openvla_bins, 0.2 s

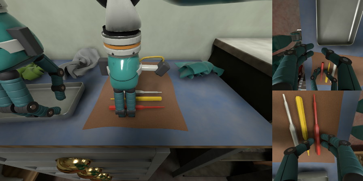R -22 40 264, 0 73 68, 0 68 -73, 18, tips 0 -18 146, 12 17 147, -12 17 146. L -174 23 204, 0 73 69, 0 -69 73, 20, tips 0 19 146, 12 -18 147, -12 -18 147. Base. Head 0 43. Camera 1050, 0 -73 -68

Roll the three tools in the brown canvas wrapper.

130 121 121 128 128 128 37 128 128 128 128 128 128 128 128 128 133 129 127 128 128 128 68 128 131 128 128 125 128 128 125 128 128 128 128 128 128
